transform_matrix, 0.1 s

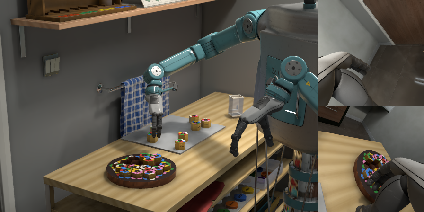R 374 -404 93, 1 1 -100, 46 89 1, 45, tips 15 17 124, 21 76 125, 4 77 125. L 413 216 258, 0 0 -100, -100 0 0, 96, tips 15 12 123, 21 -106 124, 4 -106 125. Base. Camera 1229 1255 767, -44 -85 -29, -89 46 0
right matrix: -0.888 0.459 0.008 0.374 0.459 0.888 0.007 -0.404 -0.004 0.010 -1.000 0.093; gripper: 0.045; thumb: 0.015 0.017 0.124; index: 0.021 0.076 0.125; middle: 0.004 0.077 0.125
left matrix: 0.000 -1.000 0.000 0.413 -1.000 0.000 -0.002 0.216 0.002 0.000 -1.000 0.258; gripper: 0.096; thumb: 0.015 0.012 0.123; index: 0.021 -0.106 0.124; middle: 0.004 -0.106 0.125
base: 0.000 0.000 0.000

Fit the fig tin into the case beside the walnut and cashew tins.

right matrix: -0.722 0.692 0.010 0.362 0.692 0.722 0.005 -0.439 -0.004 0.010 -1.000 0.092
left matrix: 0.000 -1.000 0.000 0.413 -1.000 0.000 0.000 0.216 0.000 0.000 -1.000 0.258
base: 0.000 0.000 0.001
